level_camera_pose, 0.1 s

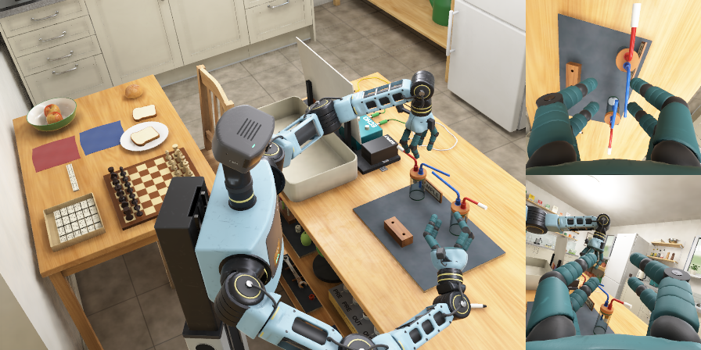R 334 1105 1078, 14 -41 90, 90 -32 -29, 40, tips 18 -28 131, 19 28 131, -19 28 131, -19 -28 131. L 336 1151 1443, -1 100 -3, 79 3 61, 39, tips 19 28 131, 19 -28 131, -19 -28 131, -19 27 131. Base. Camera 1394, -8 64 77, 99 13 0
R584776520514459590590468471040t500500500i500500500m500500500r500500500 L584788611499600497579503561039t500500500i500500500m500500500r500500500 B500500500

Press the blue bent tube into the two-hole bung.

done
